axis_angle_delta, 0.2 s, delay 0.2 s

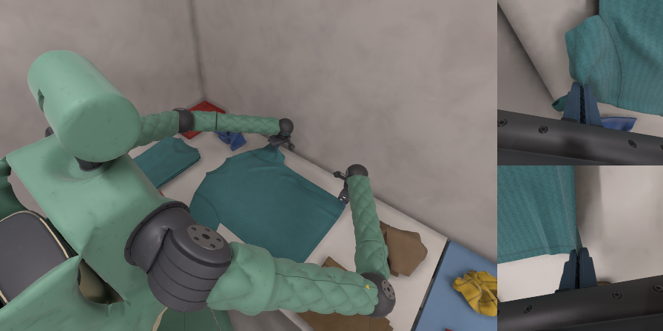R 850 -319 69, 0 0 -100, 100 0 0, 2. L 936 154 79, 14 30 -94, -92 39 -2, 3. Base. Camera -3 -470 1124, 51 45 -73, 66 -75 0

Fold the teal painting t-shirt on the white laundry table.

right position: -1.6 0.2 0.8; rotation: 0.00 -1.00 0.00 9.6; gripper: 0.0
left position: -5.1 -0.2 4.9; rotation: 0.41 -0.39 0.83 11.6; gripper: 0.0
base: 0.0 0.0 0.0
